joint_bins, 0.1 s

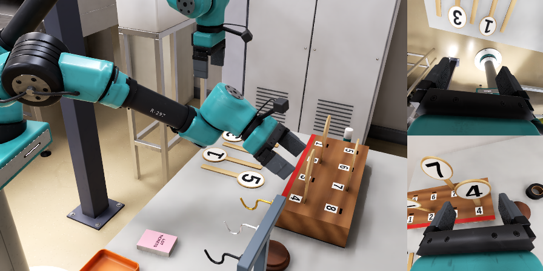R joints -14 66 64 -107 35 105, 947 -45 162, 84 -19 -50, -22 -98 0, 87. L joints -11 38 77 -21 70 7, 703 227 253, 0 0 -100, -22 -97 0, 94. Camera 923 -794 648, -19 84 -51, 97 23 0

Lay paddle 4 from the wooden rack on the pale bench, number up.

128 132 121 132 127 123 236 128 128 128 128 128 128 255
